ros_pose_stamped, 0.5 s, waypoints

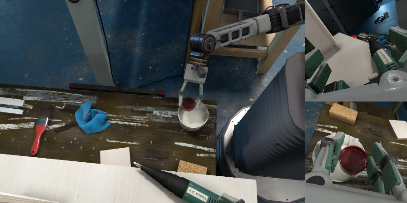R 532 2 130, 12 82 -57, 99 -14 1, 52. L 481 413 350, 90 -43 -7, -43 -88 -19, 112. Camera 602 428 1075, 7 -40 -91, -99 -10 -3
right_pose: {position: {x: 0.5324, y: 0.0019, z: 0.1301}, orientation: {x: -0.666, y: -0.582, z: -0.354, w: 0.303}}
right_gripper: {position: 0.0518}
left_pose: {position: {x: 0.4808, y: 0.4132, z: 0.3497}, orientation: {x: 0.695, y: -0.229, z: 0.676, w: 0.084}}
left_gripper: {position: 0.1120}

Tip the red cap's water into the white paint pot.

right_pose: {position: {x: 0.5122, y: -0.0069, z: 0.1284}, orientation: {x: -0.662, y: -0.585, z: -0.353, w: 0.310}}
right_gripper: {position: 0.0501}
left_pose: {position: {x: 0.4811, y: 0.4132, z: 0.3496}, orientation: {x: 0.695, y: -0.229, z: 0.676, w: 0.084}}
